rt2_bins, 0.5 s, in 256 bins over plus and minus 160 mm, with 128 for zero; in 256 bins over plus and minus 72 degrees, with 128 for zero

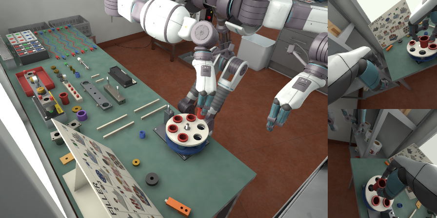R 514 376 183, 0 -1 -100, 68 73 -1, 19, tips 21 30 153, 23 83 155, 9 55 79. L 415 599 226, 0 0 -100, -100 -9 0, 28, tips 21 -24 153, 22 -92 155, 9 -54 92. Base. Camera 1019 753 710, -48 -57 -67, -78 62 3

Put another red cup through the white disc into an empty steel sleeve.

0 126 135 107 128 128 127 248 128 128 128 128 128 128 128 128 128 128 128 128 128 128 128 194 128 128 128 128 128 128 128 128 128 128 128 128
